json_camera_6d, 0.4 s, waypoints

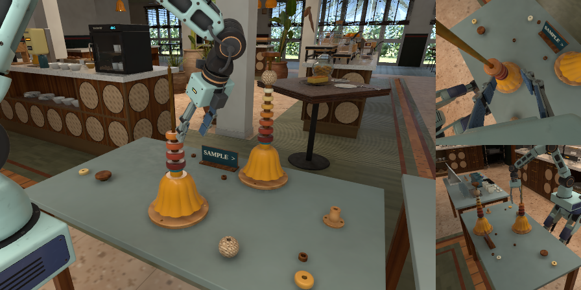R -69 -37 769, -33 66 67, 75 -25 62, 67. Base. Camera 524, 0 -93 -38
{"arm": {"position": [-0.069, -0.037, 0.769], "rotation": [-0.576, -0.707, 0.411, 0.747, -0.251, 0.616], "gripper": 0.067}, "base": [0.000, 0.000, 0.000]}

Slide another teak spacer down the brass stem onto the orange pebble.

{"arm": {"position": [-0.020, -0.010, 0.857], "rotation": [-0.500, -0.747, 0.438, 0.809, -0.222, 0.545], "gripper": 0.063}, "base": [0.000, 0.000, 0.000]}
